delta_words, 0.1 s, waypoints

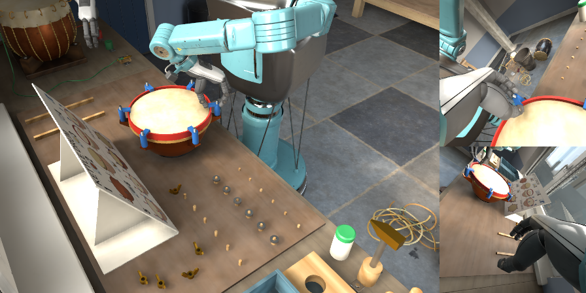R -413 579 1185, 0 100 0, 12 0 -99, 60, tips 15 9 124, 21 84 125, 4 84 125. L -23 637 901, 5 100 0, -98 5 -18, 28, tips 15 -26 124, 23 -68 125, 7 -68 125. Base. Camera 790, -1 67 75, 100 1 0

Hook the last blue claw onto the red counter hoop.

R near 1 cw 1 open 1t500500500i500499500m500500500 L up 1 away 1 cw 1 close 1t499501500 B501500500
